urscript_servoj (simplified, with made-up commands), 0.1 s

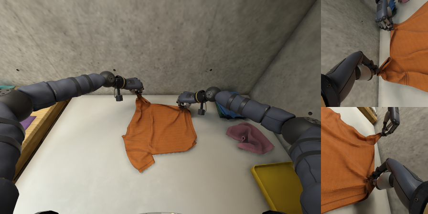R joints 64 40 -82 78 95 -33 -45, 630 -129 75, 23 8 -97, 39 90 17, 0, tips 15 37 125, 21 52 126, 6 51 125, -13 47 122, -27 49 109. L joints 83 36 -103 72 115 -26 -54, 681 129 137, 32 -5 -95, -36 92 -17, 0, tips 11 -48 122, 22 -49 125, 5 -52 128, -13 -47 121, -28 -49 109. Torso joints 718. Base. Head 0 49. Camera 129 0 647, 66 0 -75, 0 -100 0
right: servoj([1.1142, 0.6897, -1.4293, 1.3558, 1.6608, -0.5738, -0.7810])
right: rq_move(255)
right: set_thumb([0.015, 0.037, 0.125])
right: set_index([0.021, 0.052, 0.126])
right: set_middle([0.006, 0.051, 0.125])
right: set_ring([-0.013, 0.047, 0.122])
right: set_little([-0.027, 0.049, 0.109])
left: servoj([1.4512, 0.6276, -1.7916, 1.2613, 2.0105, -0.4584, -0.9365])
left: rq_move(255)
left: set_thumb([0.011, -0.048, 0.122])
left: set_index([0.022, -0.049, 0.125])
left: set_middle([0.005, -0.052, 0.128])
left: set_ring([-0.013, -0.047, 0.121])
left: set_little([-0.028, -0.049, 0.109])
set_torso([0.718])
set_base([0.000, 0.000, 0.0000])
set_head([-0.0007, 0.8496])

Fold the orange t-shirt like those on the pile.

right: servoj([1.1243, 0.7063, -1.4080, 1.3777, 1.7017, -0.6206, -0.7940])
right: set_thumb([0.021, 0.076, 0.104])
right: set_index([0.019, 0.028, 0.115])
right: set_middle([0.005, 0.040, 0.119])
right: set_little([-0.028, 0.049, 0.109])
left: servoj([1.4974, 0.6762, -1.7902, 1.3451, 2.0134, -0.5118, -0.8825])
left: set_thumb([0.019, -0.078, 0.104])
left: set_index([0.018, -0.028, 0.115])
left: set_middle([0.005, -0.036, 0.120])
